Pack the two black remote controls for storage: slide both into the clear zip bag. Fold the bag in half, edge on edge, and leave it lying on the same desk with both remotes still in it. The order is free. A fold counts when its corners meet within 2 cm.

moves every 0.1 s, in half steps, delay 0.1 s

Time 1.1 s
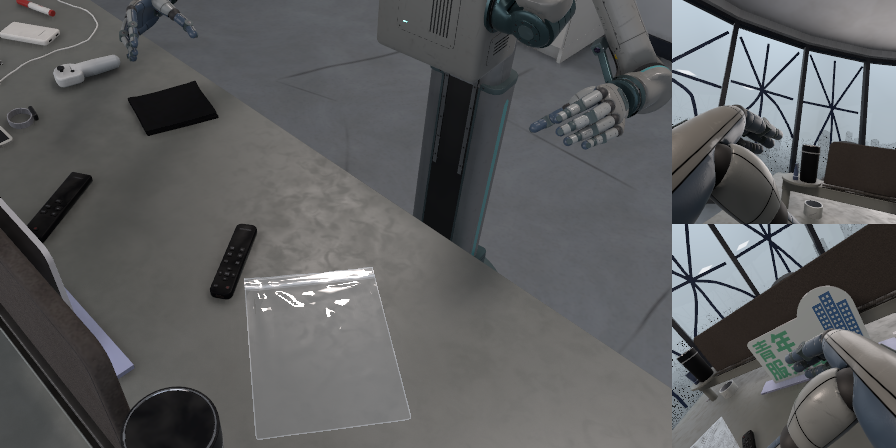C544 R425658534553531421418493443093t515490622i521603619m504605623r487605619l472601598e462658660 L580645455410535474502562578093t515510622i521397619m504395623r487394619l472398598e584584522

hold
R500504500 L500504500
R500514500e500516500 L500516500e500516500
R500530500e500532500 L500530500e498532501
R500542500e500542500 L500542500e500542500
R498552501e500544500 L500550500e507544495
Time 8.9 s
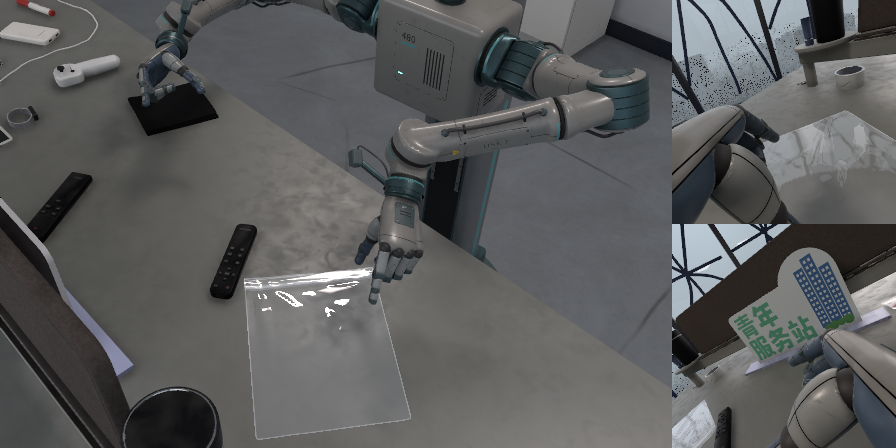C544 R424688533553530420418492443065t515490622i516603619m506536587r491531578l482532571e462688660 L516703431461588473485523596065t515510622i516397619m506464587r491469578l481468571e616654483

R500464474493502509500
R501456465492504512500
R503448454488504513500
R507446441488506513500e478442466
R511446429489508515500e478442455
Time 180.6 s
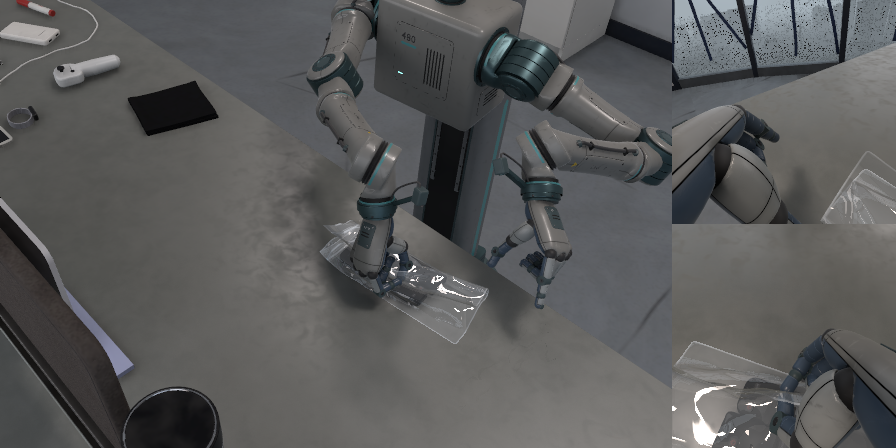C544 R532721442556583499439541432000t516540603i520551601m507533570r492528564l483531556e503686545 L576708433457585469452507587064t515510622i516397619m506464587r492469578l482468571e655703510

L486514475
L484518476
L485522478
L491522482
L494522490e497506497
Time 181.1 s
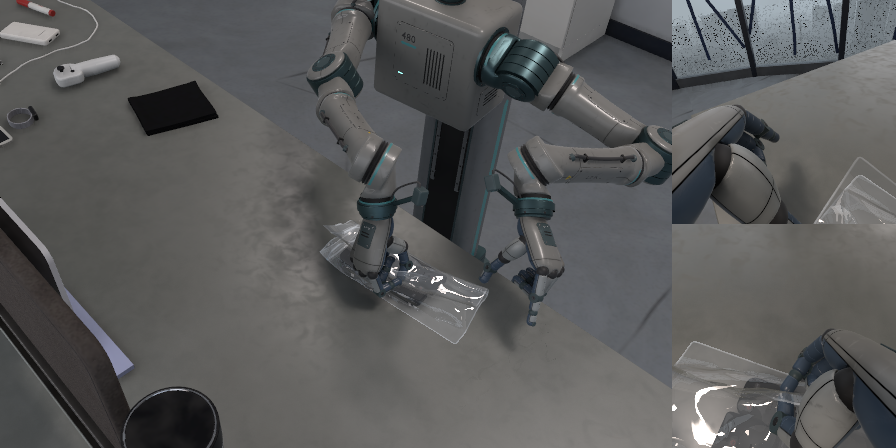C544 R532721442556583499439541432000t516540603i520551601m507533570r492528564l483531556e503686545 L572713427457585469451507587064t515510622i516397619m506464587r492469578l482468571e654700506

L495522493
L496520495
L495518493
L494516490e500486494
L490512485e499472487
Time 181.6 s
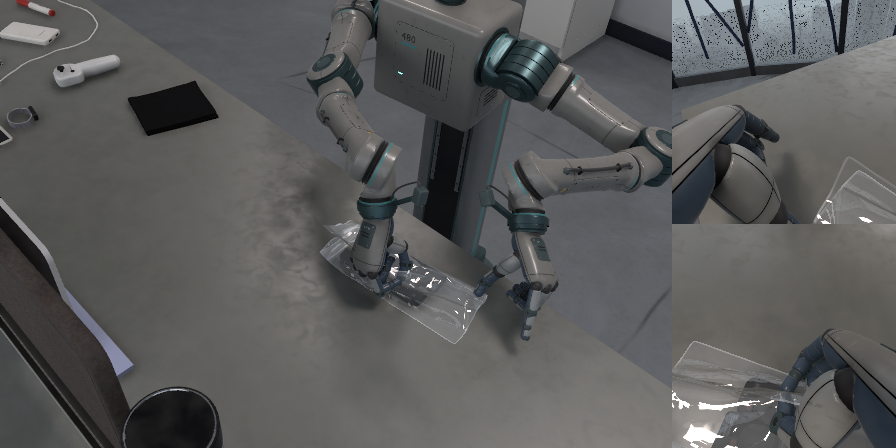C544 R532720442556583499439541432000t516540603i520551601m507533570r492528564l483531556e503686545 L571719425457585469451507587064t515510622i516397619m506464587r492469578l482468571e653699505

L489508483e499468486
L486504482
L485500478
L485500478
L485500478
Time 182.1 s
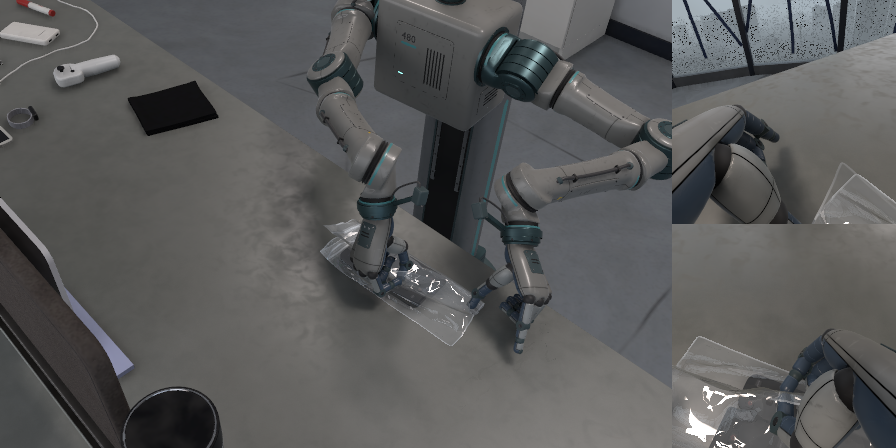C544 R532721442556583499439541432000t516540603i520551601m507533570r492528564l483531556e503686545 L567720420457585469451508587064t515510622i516397619m506464587r492469578l482468571e651690500

L485500478
L486500480
L484502481
L486502480
L486502482
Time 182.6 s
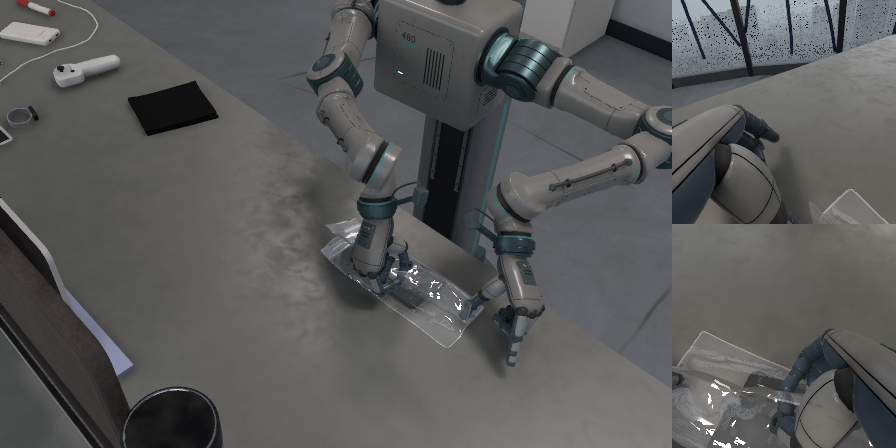C544 R532721442556583499439541432000t516540603i520551601m507533570r492528564l483531556e503686545 L563720414457585469451508587064t515510622i516397619m506464587r492469578l482468571e647678495

L487502484
L487502484
L490500487e491488493
L494500490
L495502493
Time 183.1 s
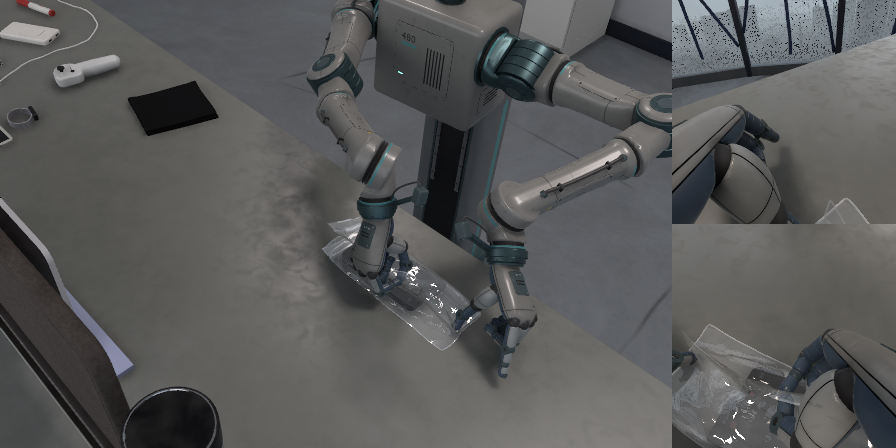C544 R532721442556583499439541432000t516540603i520551601m507533570r492528564l483531556e503686545 L560721410457585469451507587065t515510622i516397619m506464587r492469578l482468571e643673492

hold
L500500500
hold
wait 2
R499500498
R499500496499500503500
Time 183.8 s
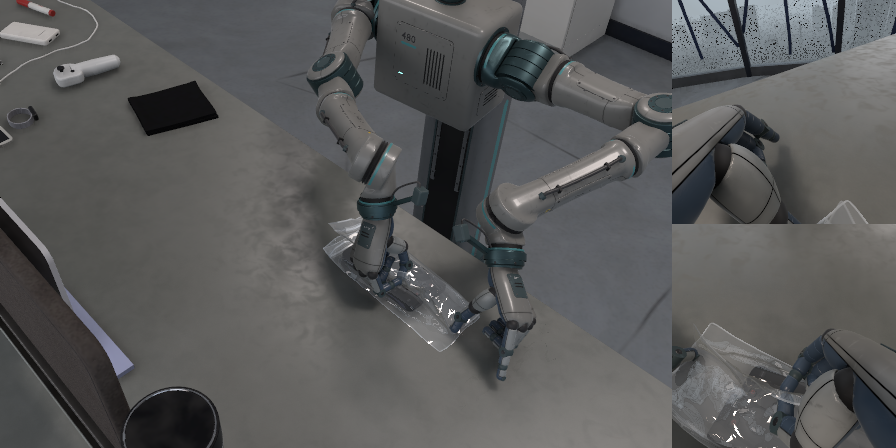C544 R532721442556583499439541432000t516540603i520551601m507533570r492528564l483531556e503686545 L560721409457585469451508587065t515510622i516397619m506464587r492469578l482468571e642672491

R496500495497500503500
R493500494495500504500t504518488i504485488
R491502493493500505500t503511492i502492493m500500503r500501502l500500502
R493502492493500505500t501498500i499507501m500501510r500502508l500500508
R492502490493502505500t501488500i497518503m499501513r500501507l500500509
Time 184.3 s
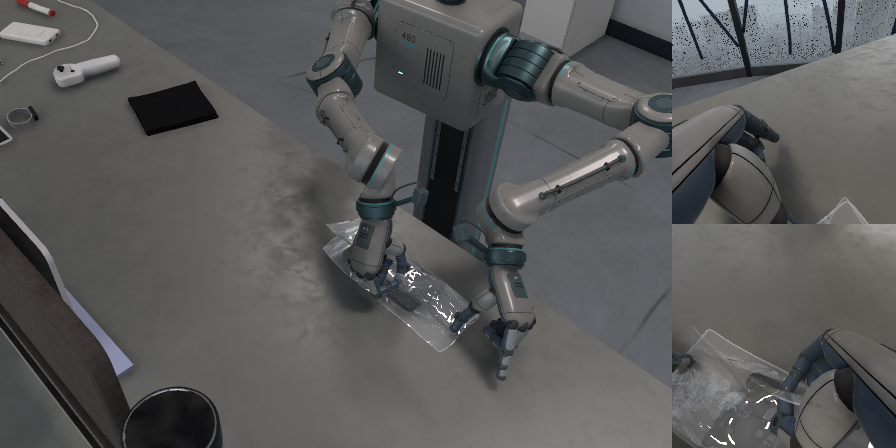C544 R530721440553585495438535430000t516540603i520552601m507533573r492529567l483531558e502686545 L560721409457585469451508587065t515510622i516397619m506464587r492469578l482468571e642672491

R492502490491502506500t501486500i497520504m499503512l499501511
R492502490491500506500t500488502r499501503
R493502492493500505500t500494501i499505501m500503504r499501503l499501506
R490502491493500505500m500501503r499501503
R490502491493500505500i500499500r500501503
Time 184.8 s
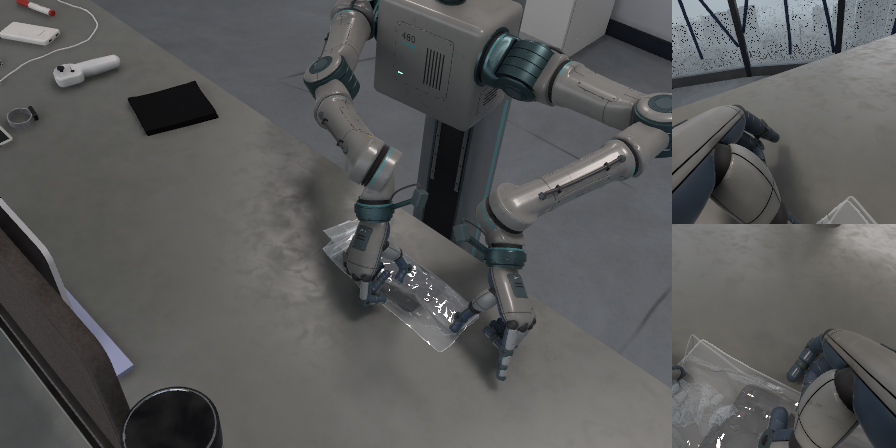C544 R528721438549587489436527428014t517525604i517571605m506536586r491531576l481532569e501688546 L560721409457585469451508587065t515510622i516397619m506464587r492469578l482468571e642672491

R490502491493500505500
R493504492493502505500
R492504490491502506500
R492504490491500506500
R492504490491500504500
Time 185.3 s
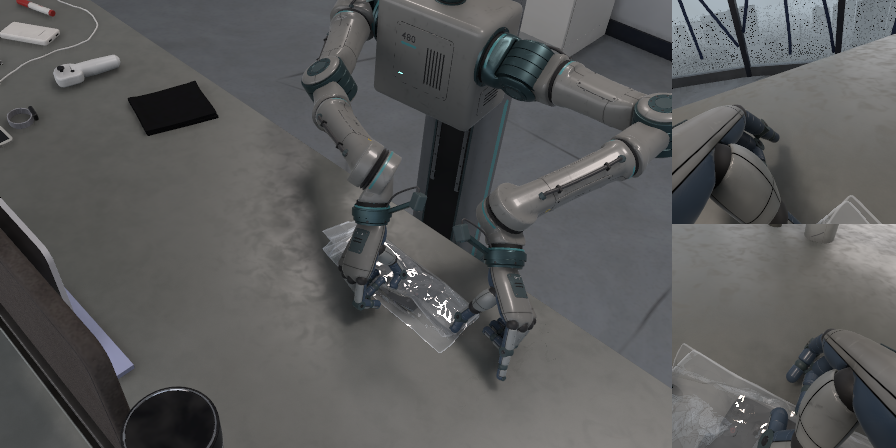C544 R525722435545588483434520427014t517525604i517571605m506536587r491531578l481532570e500689546 L560721409457585469451508587065t515510622i516397619m506464587r492469578l482468571e642672491

R493504492491500504500
R493504492493500503500
R493504492493500503500
R490502491493502503500
R491500493494502502500
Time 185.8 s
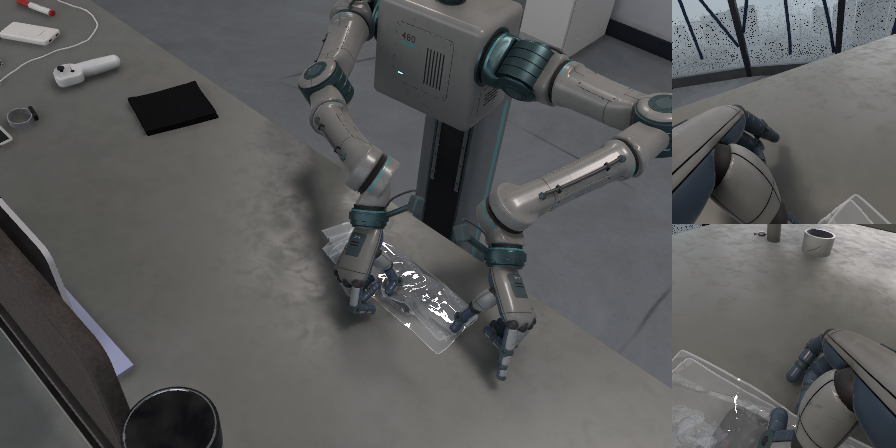C544 R523723432542588476433511426014t517525604i517571605m506536587r491531578l481532570e498692547 L560721409457585469451508587065t515510622i516397619m506464587r492469578l482468571e642672491

R492492497496500501500
R491482499496500501500
R485472506496500500500
R477466513495502498500
R468468523495504498500
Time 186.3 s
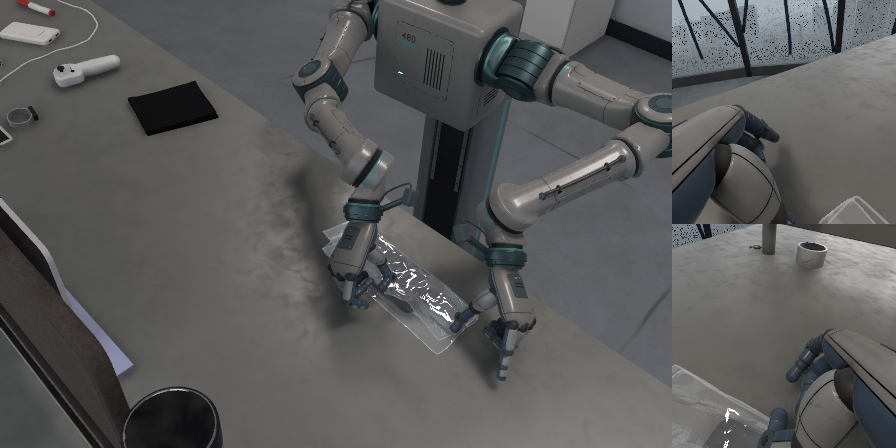C544 R519718433541587472433508426014t517525604i517571605m506536587r491531578l481532570e493691549 L560721409457585469451508587065t515510622i516397619m506464587r492469578l482468571e642672491

R458472536495504498500
R446478549493506498500
R439482557493506498500
R436484560493506498500
R434484561493506498500
